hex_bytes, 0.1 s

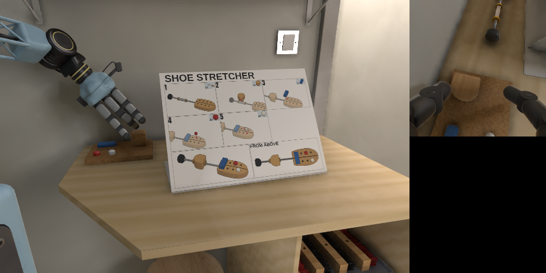R -240 204 810, 59 77 25, 38 1 -93, 75, tips 0 -51 176, 30 122 159, 0 48 178, -30 122 159. Base. Camera 318, 0 31 95, 100 1 0

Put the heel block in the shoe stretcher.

7FD7E0817800800800807800800800800800800800800800800800800800800800
